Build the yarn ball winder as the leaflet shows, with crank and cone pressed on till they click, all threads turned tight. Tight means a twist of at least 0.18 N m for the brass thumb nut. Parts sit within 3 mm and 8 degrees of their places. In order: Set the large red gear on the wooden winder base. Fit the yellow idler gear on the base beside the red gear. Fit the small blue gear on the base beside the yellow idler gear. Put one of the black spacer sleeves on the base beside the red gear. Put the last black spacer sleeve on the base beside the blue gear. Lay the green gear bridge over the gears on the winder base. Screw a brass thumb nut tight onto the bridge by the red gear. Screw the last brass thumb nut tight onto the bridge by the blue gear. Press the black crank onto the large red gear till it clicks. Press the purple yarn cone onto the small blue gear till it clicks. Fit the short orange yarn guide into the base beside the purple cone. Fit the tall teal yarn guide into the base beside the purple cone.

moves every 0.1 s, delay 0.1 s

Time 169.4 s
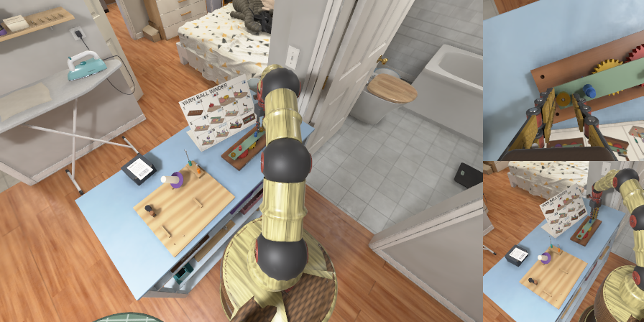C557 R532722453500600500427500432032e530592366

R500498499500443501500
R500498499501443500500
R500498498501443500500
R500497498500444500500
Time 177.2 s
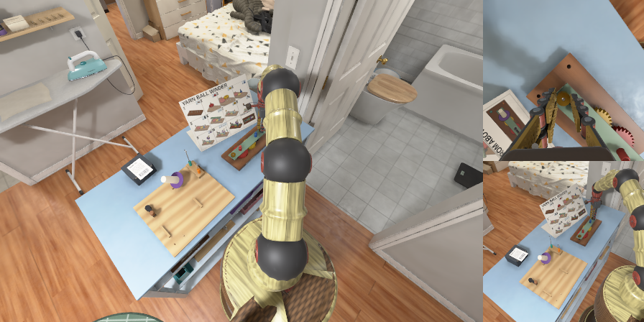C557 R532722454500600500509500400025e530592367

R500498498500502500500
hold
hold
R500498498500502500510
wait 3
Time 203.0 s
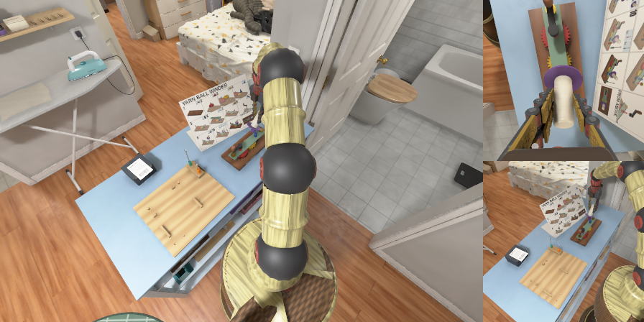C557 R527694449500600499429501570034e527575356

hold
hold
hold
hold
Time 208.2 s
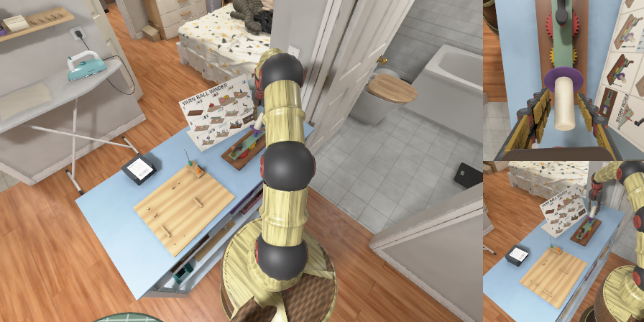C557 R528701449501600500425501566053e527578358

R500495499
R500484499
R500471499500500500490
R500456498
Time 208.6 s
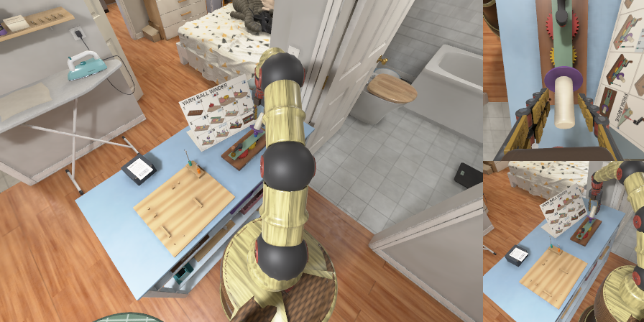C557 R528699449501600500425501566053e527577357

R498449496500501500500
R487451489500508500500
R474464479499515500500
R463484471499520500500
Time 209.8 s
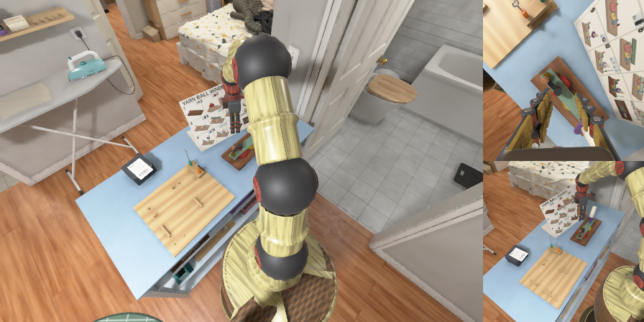C556 R492687422501600500486500599043e512558337

R458516466500524501500
R459516466500523501500
R459517466500523501500
R458517467500524501500
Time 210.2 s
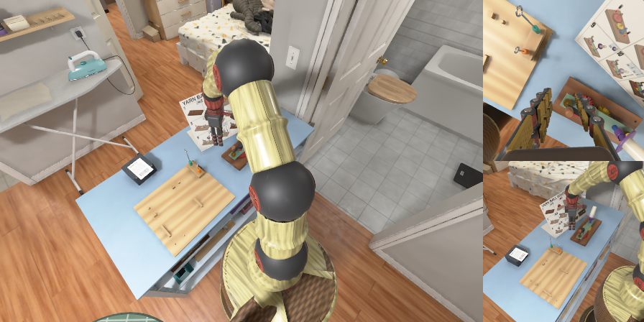C556 R472695407500600500525500597043e501558332

R458516467499524500500
R459516467499523500500
R462515469500521501500
R470511476500517501500
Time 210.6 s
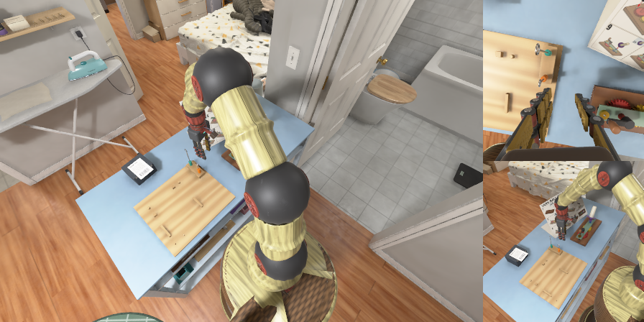C556 R454703393501600500556500583043e492560328

R479507482500512501500
R490503491500506501500
hold
hold
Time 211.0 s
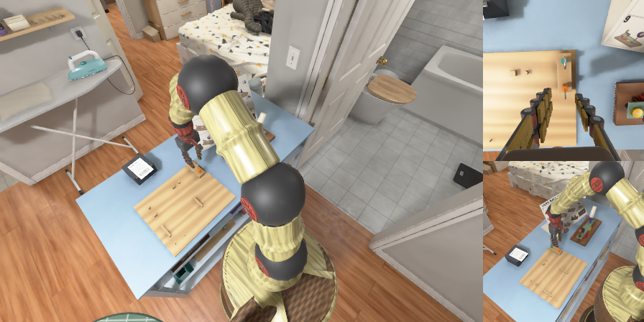C556 R447706387501600501567499574043e489561327

hold
hold
hold
R501498500
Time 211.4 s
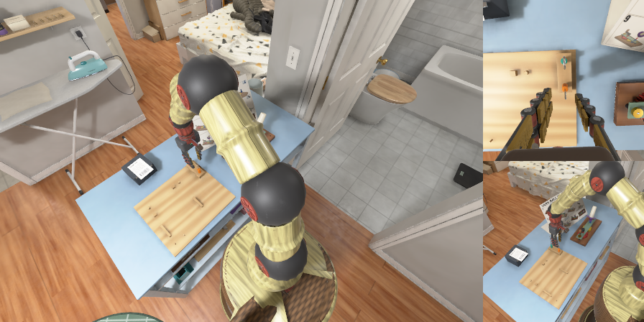C556 R447706387500600500567500574043e489561327

hold
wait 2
R504506500500501500484
R506514500
R505519499
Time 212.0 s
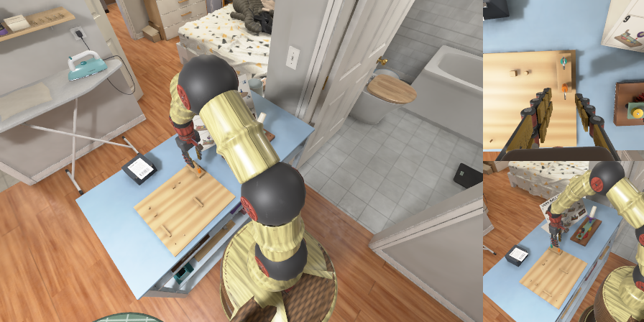C556 R447707388500600500568500574043e489562328

R502517500
R501513500
R501509499
R500503499
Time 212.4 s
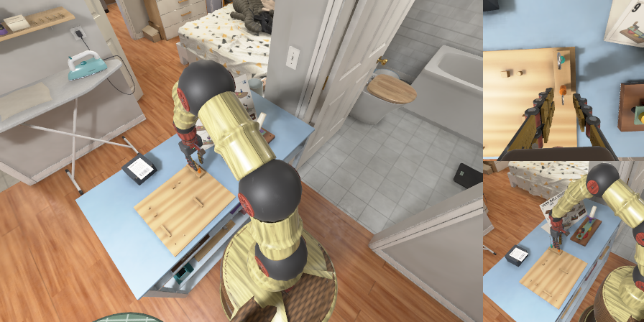C556 R448715388500600500568500573027e487566331

R501500499
hold
R501498499500500500474
hold
hold
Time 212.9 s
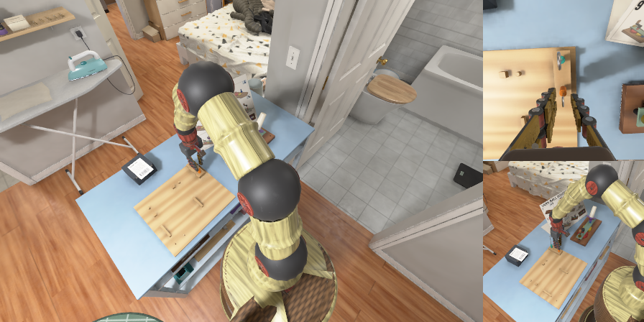C556 R448716388500600500568500573027e487567332

hold
hold
hold
hold
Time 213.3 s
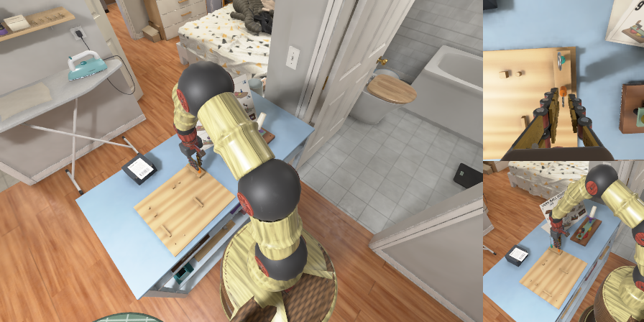C556 R448716388500600500568500573009e487566332

hold
hold
hold
hold
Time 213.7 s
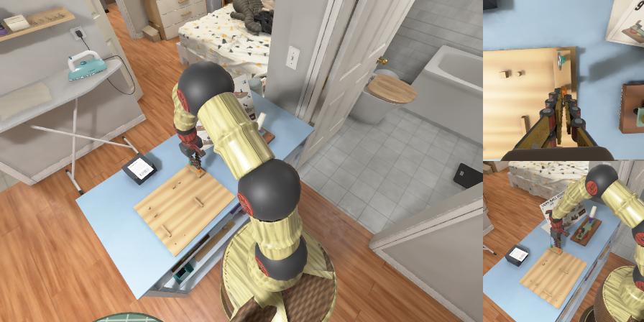C556 R448716388500600500568500573004e487566332

hold
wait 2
R501494500
R501488500
R501480499
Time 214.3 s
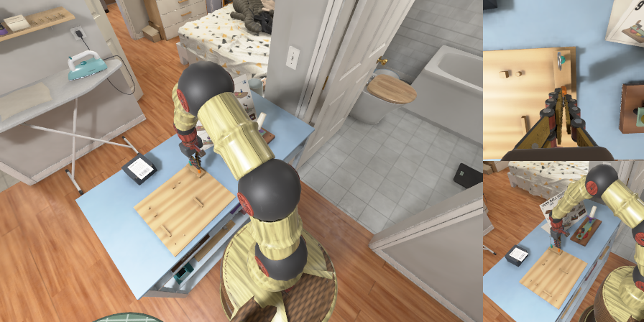C556 R448715388500600500568500573003e487565331

R501474499
R502464500
R506457501
R519457504
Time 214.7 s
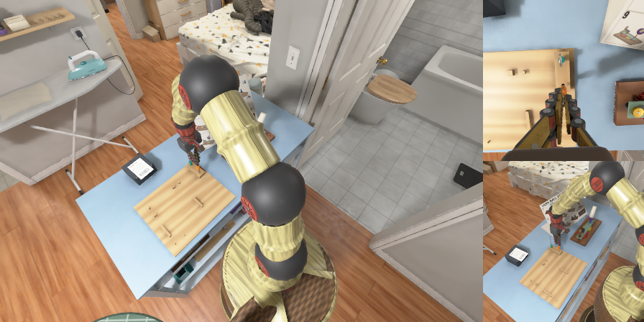C556 R449703388500600500568500573003e492558325

R534464508
R546474512
R551484513
R554491513
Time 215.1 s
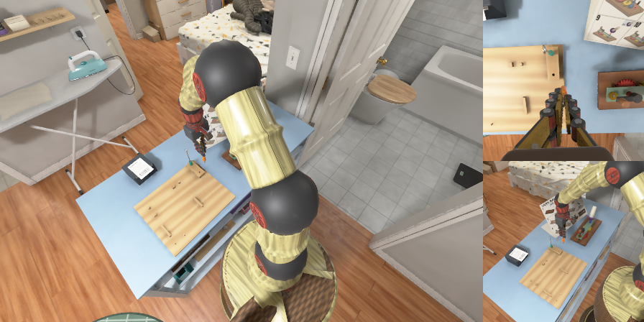C556 R460690391499600500568500573003e500552322

R554495514
R554496514
R554497514
R553497517
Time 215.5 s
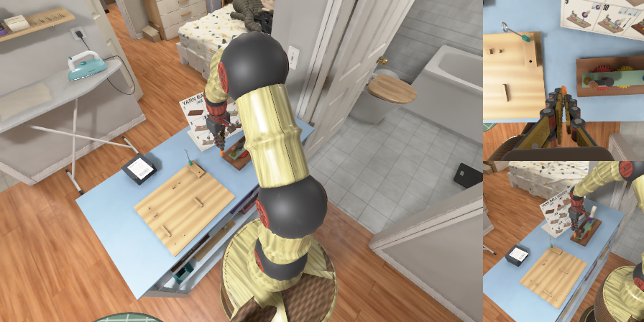C556 R482688397499600500568501573003e510550322

R551497521
R549497525
R547498529
R545497533501499499500
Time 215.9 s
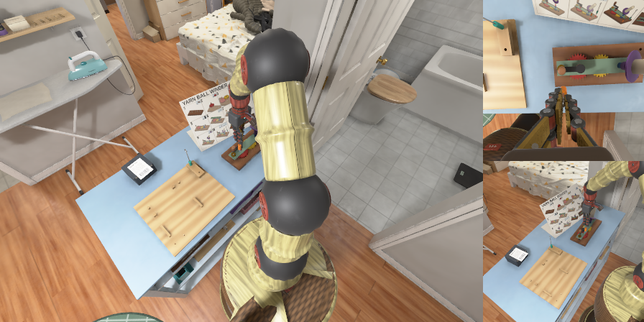C556 R504687406499600500568501573003e518551327

R542497535
R539496538
R537497540
R535497541
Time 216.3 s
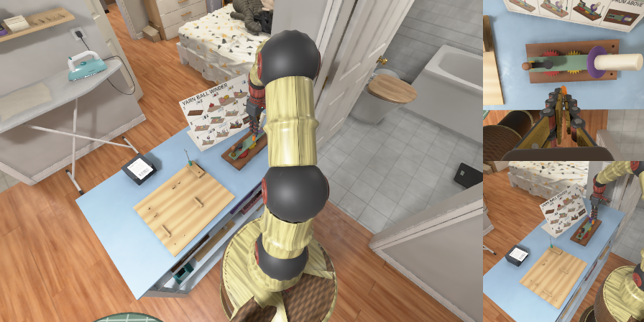C556 R523686423500600500568501574003e527557339

R534498541
R534500542501500500500
R534505541
R531516538
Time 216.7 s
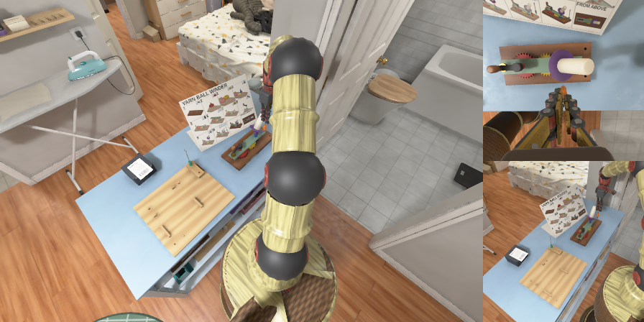C556 R538686441499600499568501574003e533568351

R526527532
R515539519
R505544506
R500538498
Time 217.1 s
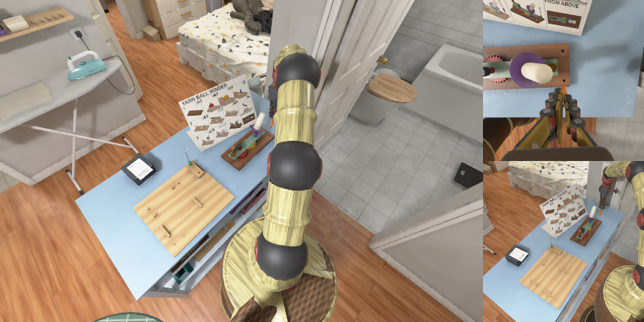C557 R546697452499600499568501574003e537579359

R499526497
R499511498
R500504498
hold
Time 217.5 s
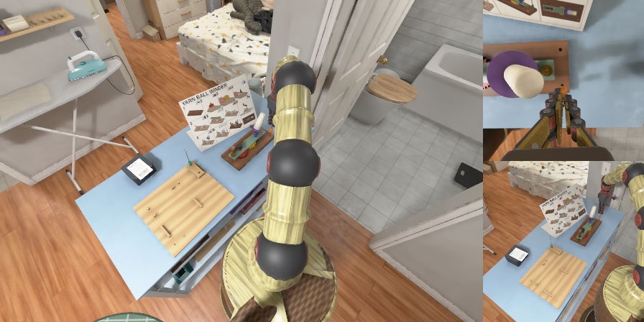C557 R547709452500600500568500574003e537585362

hold
hold
hold
R499497497
R498497497
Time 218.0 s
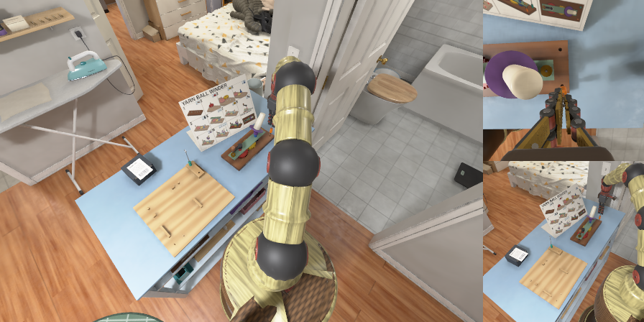C557 R547710452500600500568500574003e537585362

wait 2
R500498498
R500498498
R500499498
R499501497
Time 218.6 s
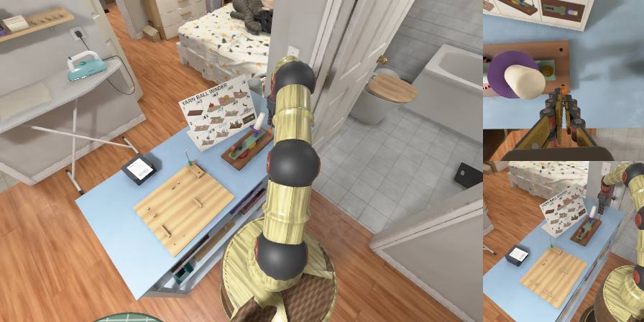C557 R546710452500600500568500574003e537585362

R499503497501499499500
R499503497
R499503498
R500503499
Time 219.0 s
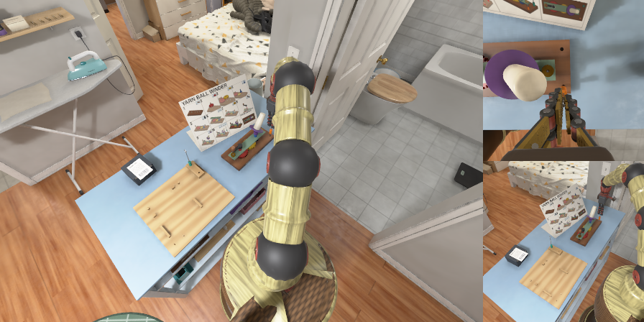C557 R546711451501600501567499574003e537585362

R500503499
R500503498
R500503498
R500503498
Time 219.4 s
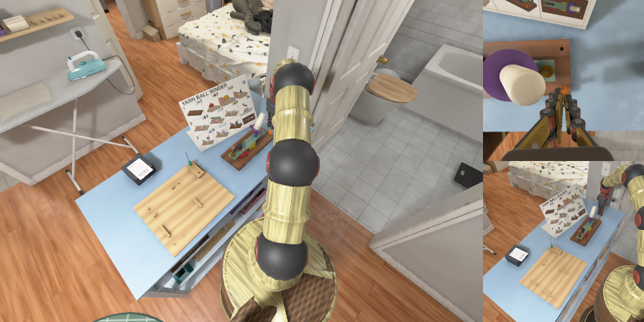C557 R546714451501600501567499574003e537586363

R500503498
R500503498
R500503499
R500503499
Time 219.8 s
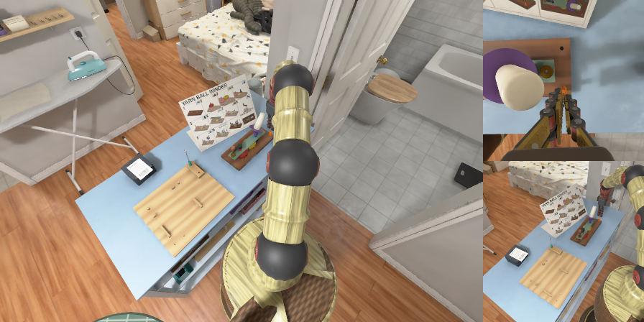C557 R546716451501600501567499574003e537587363

R500503499
R500502498
R500498498
hold
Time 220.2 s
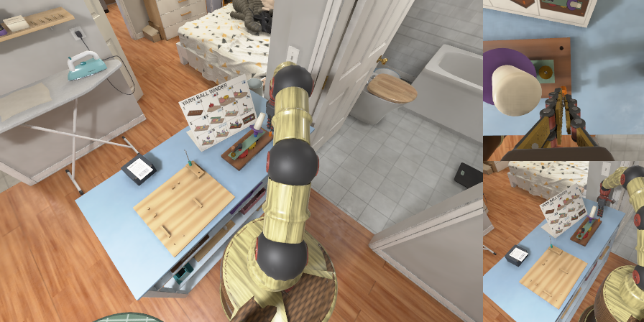C557 R546717452501600501567499574003e537588364

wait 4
R500498498500500500512
hold
hold
hold
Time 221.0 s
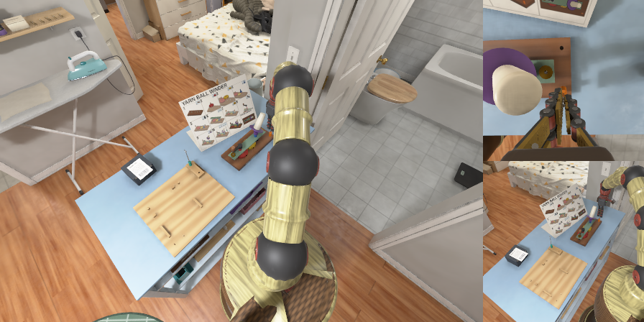C557 R546717451501600501567499574003e537588364

hold
hold
hold
hold
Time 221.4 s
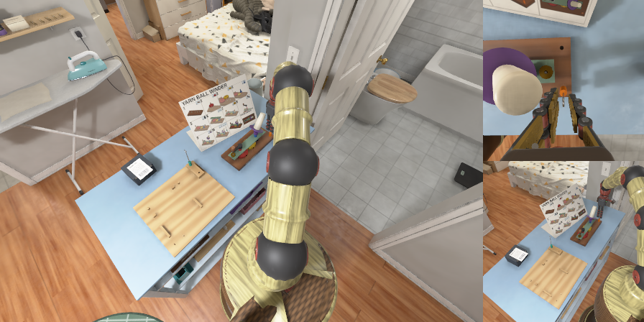C557 R546717451501600501567499574018e537588364

R499496499
R500485499
R500472499500500500524
R500457498
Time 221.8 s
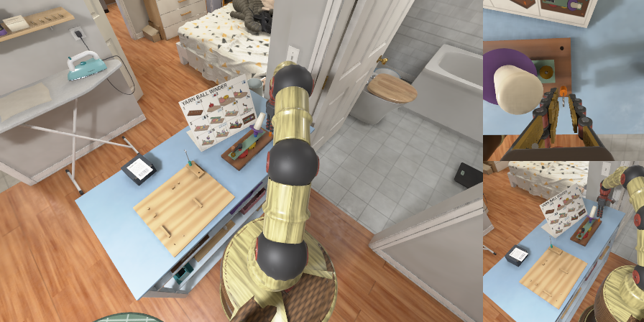C557 R546715451501600501567499574018e537587363

R500449498
R500444499
R498446498
R488450494
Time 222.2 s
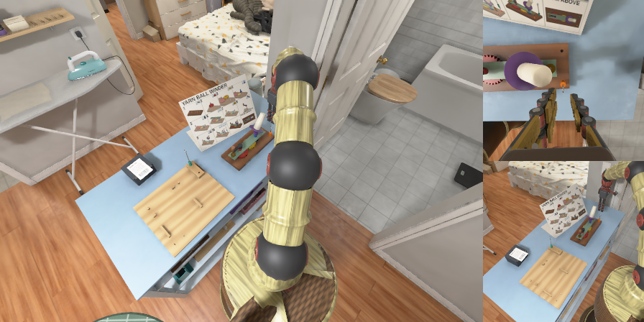C557 R546693451501600501567499574034e536574356

R476458487
R463472481
R455486477
R452498476
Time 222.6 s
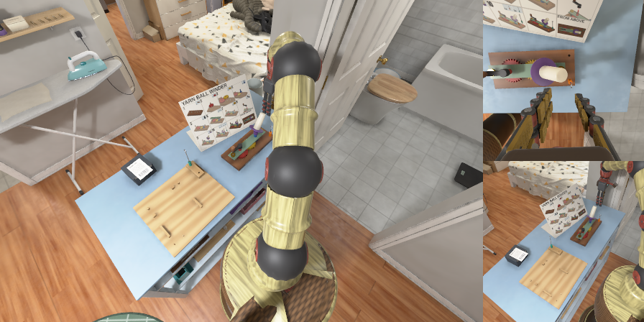C557 R537679447501600501567499574042e531566350

R452502476
R452504476
R452505475
R452505475
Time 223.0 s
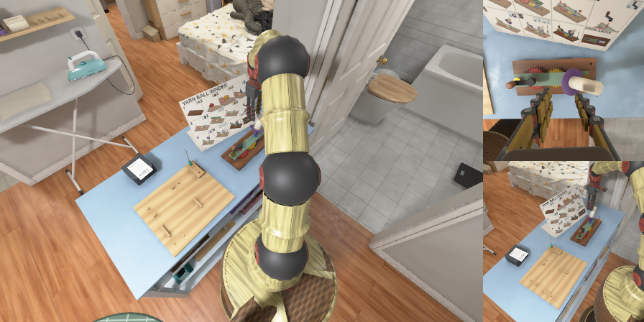C556 R517680438501600501567499574042e523561344

R452505475
R452505475
R452505476
R452505476499501501500
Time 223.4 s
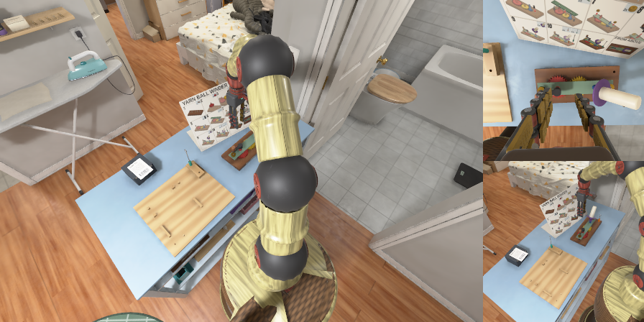C556 R494683427501600501567499574042e512558338

R452505476
R452505476
R451505475
R451505475
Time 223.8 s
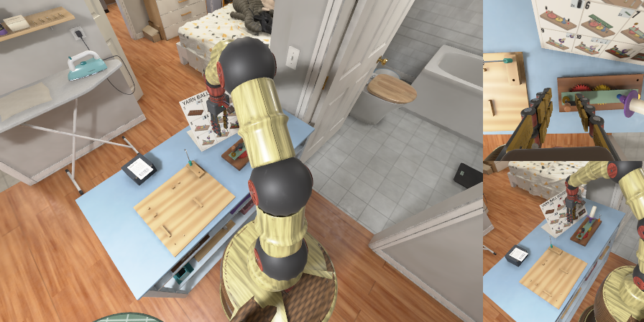C556 R474687418501600500568499574042e503558335

R452504476
R452505476
R452505476
R454505477
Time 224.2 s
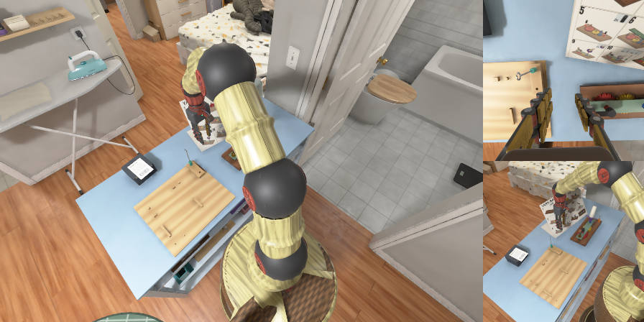C556 R453689408501600500568499574042e493560332

R457505479
R467504483
R477502488
R489499494
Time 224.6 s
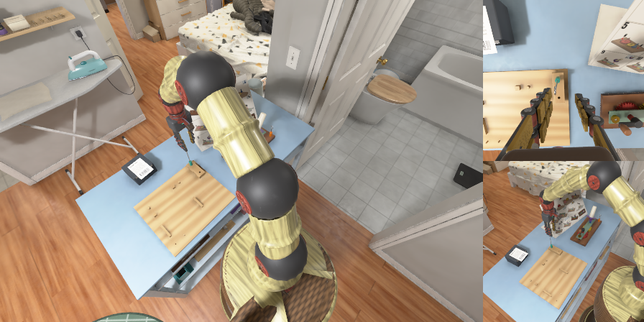C556 R437692400501600500568499574042e486562330

hold
hold
hold
hold
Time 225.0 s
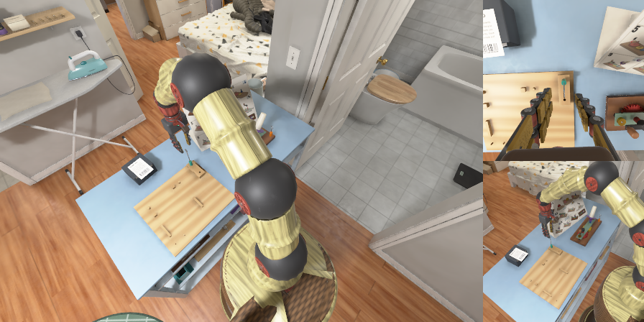C556 R435692399500600500568500574042e486562330

hold
R501499500
R502499500
hold
hold
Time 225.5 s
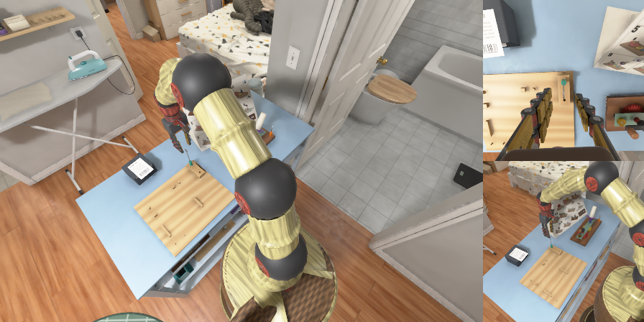C556 R435692400500600500568500574042e486562330

hold
R501506499500500501484
R502514499
R503519499500500500500
R502518500
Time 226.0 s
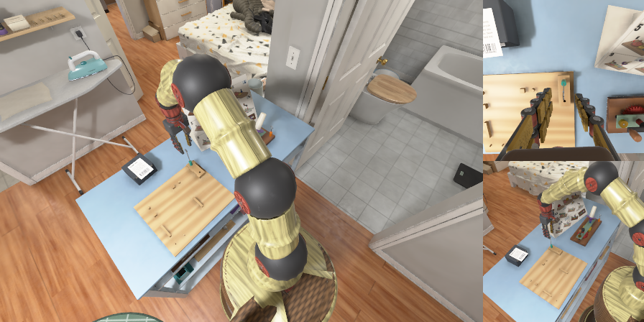C556 R435695400499600500568501574042e485563331

R501514499
R501508499
R501503499
hold
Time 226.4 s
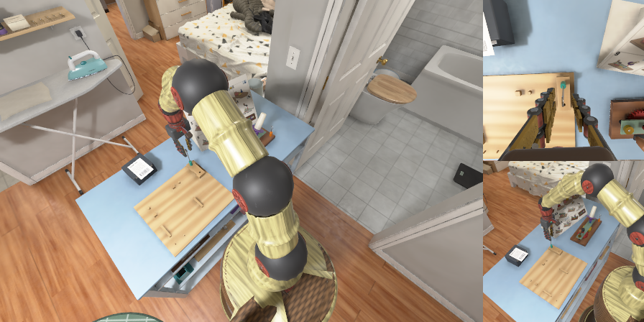C556 R436702400500600500568500574026e484566333

hold
R501498499500500500474
hold
hold
hold
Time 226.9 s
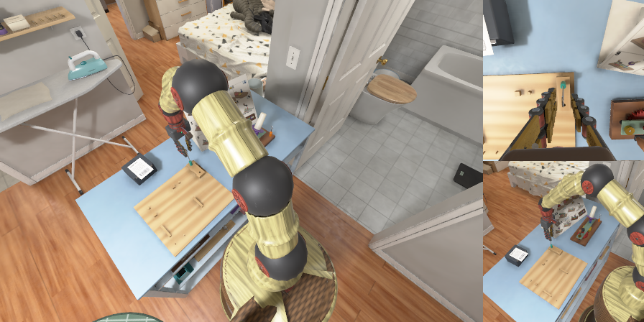C556 R436702400500600500568500574026e484566333

hold
hold
hold
hold
